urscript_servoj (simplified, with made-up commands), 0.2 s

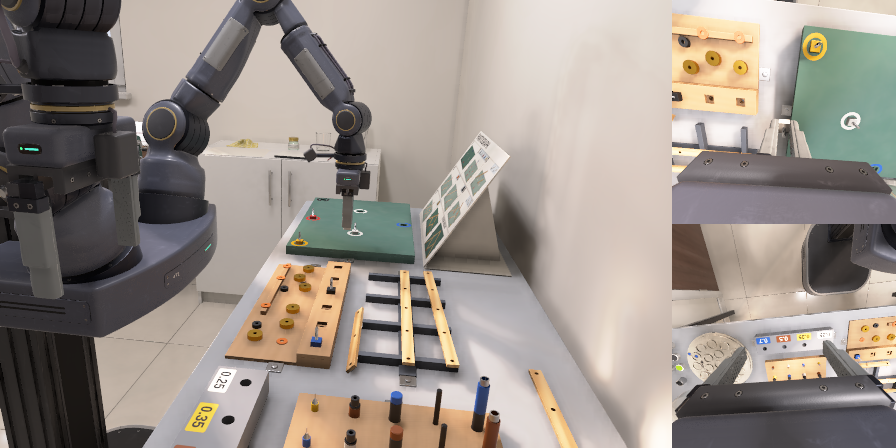R joints 16 -10 -15 113 -21 67 -25, 268 -421 255, 0 0 -100, 0 100 0, 110. L joints -7 32 -10 109 -22 41 17, 437 225 99, 0 0 -100, -3 100 0, 15. Torso joints 530. Base. Camera 538 -801 430, -12 94 -31, 99 13 4
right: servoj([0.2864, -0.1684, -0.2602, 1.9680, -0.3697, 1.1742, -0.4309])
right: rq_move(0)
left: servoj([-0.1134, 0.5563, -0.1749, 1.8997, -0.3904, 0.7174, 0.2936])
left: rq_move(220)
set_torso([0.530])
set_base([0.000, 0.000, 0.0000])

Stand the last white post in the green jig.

right: servoj([0.2862, -0.1686, -0.2598, 1.9683, -0.3705, 1.1740, -0.4300])
left: servoj([0.0099, 0.5248, -0.1804, 1.8695, -0.3849, 0.7321, 0.1516])
left: rq_move(255)
set_base([0.000, 0.000, 0.0002])
